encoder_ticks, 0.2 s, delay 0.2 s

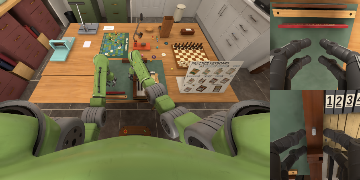R joints -22 25 35 35 140 119 -108, 580 2 864, -2 -1 -100, -1 -100 1, 30, tips 18 -23 146, 18 23 146, -18 23 147, -18 -23 147. L joints 0 -23 79 52 54 -140 -37, 480 199 928, 1 1 -100, 1 100 1, 14, tips 19 15 147, 18 -15 147, -18 -15 146, -18 15 146. Torso joints 745. Base. Head 0 63. Camera 97 1 1571, 45 0 -89, 0 -100 0
1801,2331,2450,2443,3642,3397,820,30,18,-23,146,18,23,146,-18,23,147,-18,-23,147,2046,1791,2952,2645,2658,455,1631,14,19,15,147,18,-15,147,-18,-15,146,-18,15,146,745,0,0,2048,2048,2766

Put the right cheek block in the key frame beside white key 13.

1800,2311,2488,2450,3620,3436,798,31,18,-23,146,18,24,146,-18,23,147,-18,-23,146,2046,1790,2953,2645,2658,455,1631,14,19,15,147,18,-15,147,-18,-14,146,-18,15,147,745,0,0,2048,2048,2764
